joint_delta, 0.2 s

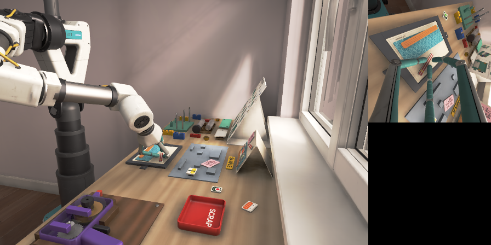R joints 70 51 -95 116 99 -41 11, 451 -3 25, -11 70 -71, 80 49 35, 16, tips 0 -15 199, 12 7 199, -12 7 199. Torso joints 332. Base. Camera 871 -794 395, -36 89 -27, 93 38 -1

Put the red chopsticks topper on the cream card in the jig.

R502501500503499500503504t500498501i502502500m497501501 B500500500
